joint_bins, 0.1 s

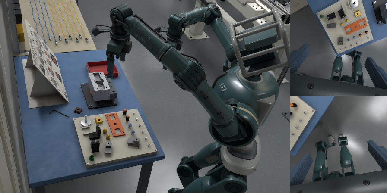R joints 118 40 -92 108 -64 98 -111, 392 -142 280, 0 0 -100, 0 -100 0, 110. L joints 140 16 -135 47 141 -106 19, 525 224 434, 0 0 -100, 0 -100 0, 110. Torso joints 412. Base. Camera 204 1170 1155, 15 -75 -65, -94 -31 13

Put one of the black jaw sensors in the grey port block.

128 128 128 128 128 128 128 255 128 128 128 129 128 128 128 255 128 133 114 133
